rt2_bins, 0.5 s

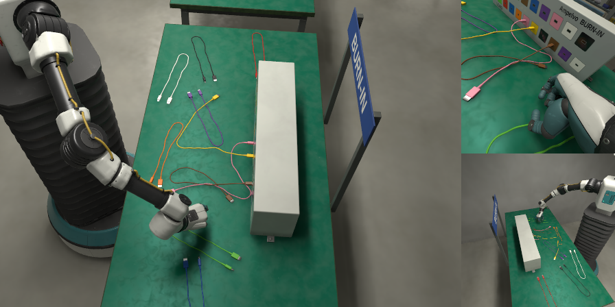R 195 -624 33, 2 30 -95, 100 -7 0, 13, tips 18 27 106, 18 67 108, 6 43 74, -10 40 66, -21 39 59. Base. Camera -64 -1235 1344, 32 48 -82, 86 -51 3

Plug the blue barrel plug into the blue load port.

0 127 128 128 128 128 128 221 128 128 128 128 128 128 128 128 128 128 128 128 128 128 128 90 75 138
